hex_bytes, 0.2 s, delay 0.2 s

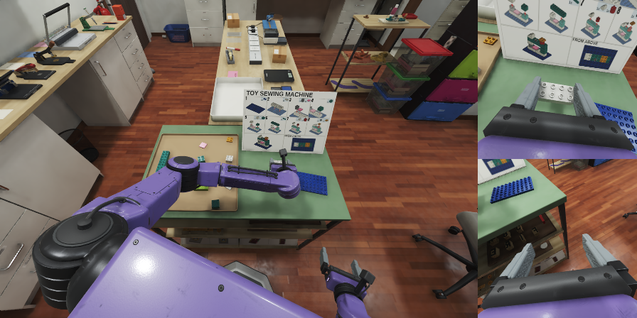R 351 714 88, 32 57 75, 92 0 -39, 94. L 180 643 453, 9 56 83, 99 0 -11, 63. Base. Head 23 54. Camera 1513, 0 81 59, 100 0 0

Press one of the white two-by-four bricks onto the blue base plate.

8008008008008008000007789977F47A88088226FE800800800800800
